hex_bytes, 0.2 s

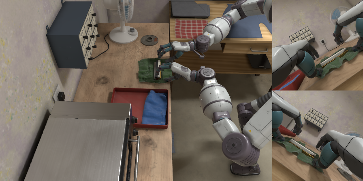R 135 993 1178, -74 66 -9, -65 -75 -9, 51, tips 21 24 153, 30 95 155, 6 95 154. L 117 993 1021, -72 67 21, 64 75 -19, 51, tips 21 -24 153, 30 -95 155, 6 -95 155. Base. Camera 1855, -3 74 67, 100 4 0

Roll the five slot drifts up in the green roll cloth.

8037F17F58008008008818007EC80A8008008008008008008018127F180080080088B7FD80F808800800800800800800800800800
